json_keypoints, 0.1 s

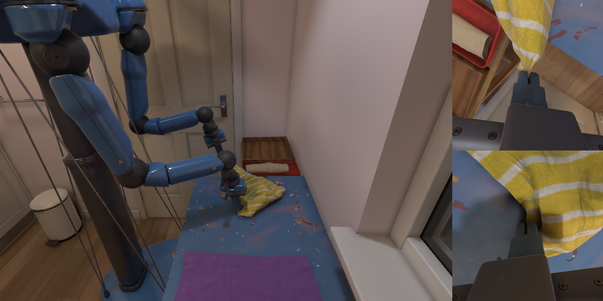R 472 -48 834, 17 -1 -98, 98 -10 18, 2. L 388 216 927, 26 9 -96, -91 -30 -28, 2. Base. Camera 497 -780 1504, -7 87 -48, 100 6 -5
{"right": {"points": [450.9, -46.6, 952.0, 461.3, -47.2, 831.9, 482.6, -49.4, 835.7]}, "left": {"points": [356.9, 204.9, 1042.2, 378.2, 212.2, 923.8, 398.2, 218.9, 929.9]}, "base": [0.0, 0.0, 0.000]}

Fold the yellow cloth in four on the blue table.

{"right": {"points": [449.9, -50.6, 956.5, 460.8, -52.1, 836.4, 483.1, -54.2, 840.7]}, "left": {"points": [360.8, 202.6, 1043.9, 381.8, 209.4, 925.4, 402.8, 215.9, 931.7]}, "base": [0.0, -0.1, 0.000]}
